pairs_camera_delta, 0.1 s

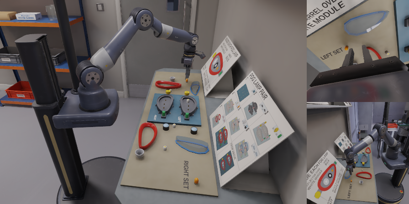R 217 -172 1315, 1 85 52, -28 50 -82, 28. Base. Camera 625, -1 -85 -52

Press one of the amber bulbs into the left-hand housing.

position x=+5 y=-13 z=+45 rotation rx=+0.1 ry=+1.1 rz=+0.2
